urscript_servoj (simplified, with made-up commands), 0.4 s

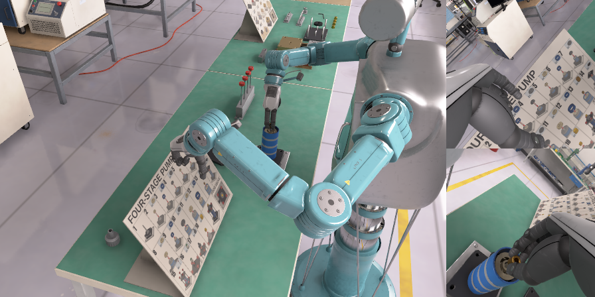R joints 63 39 -62 116 83 -70 -21, 381 -60 981, -2 1 -100, 2 100 1, 6, tips 15 36 124, 24 57 126, 6 57 125. L joints 64 70 -37 96 88 -76 2, 506 386 1108, -5 -13 -99, -94 34 0, 44, tips 15 -6 124, 15 -87 125, 6 -44 74. Torso joints 337. Base. Camera 191 1106 1783, 24 -75 -62, -95 -30 0
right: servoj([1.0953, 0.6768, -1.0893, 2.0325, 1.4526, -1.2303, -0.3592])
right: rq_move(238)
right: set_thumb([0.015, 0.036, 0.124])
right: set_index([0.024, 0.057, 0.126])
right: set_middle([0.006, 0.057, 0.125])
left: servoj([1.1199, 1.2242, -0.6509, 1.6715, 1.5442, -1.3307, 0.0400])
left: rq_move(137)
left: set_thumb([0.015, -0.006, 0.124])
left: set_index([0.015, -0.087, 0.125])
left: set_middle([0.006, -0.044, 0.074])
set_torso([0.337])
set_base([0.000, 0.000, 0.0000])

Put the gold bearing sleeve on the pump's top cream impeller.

right: servoj([1.0707, 0.6749, -1.1033, 2.0205, 1.4282, -1.2108, -0.3758])
right: rq_move(255)
right: set_thumb([0.016, 0.047, 0.120])
right: set_index([0.022, 0.050, 0.123])
right: set_middle([0.006, 0.051, 0.123])
left: rq_move(138)
left: set_middle([0.006, -0.043, 0.074])
set_base([0.000, 0.000, 0.0002])
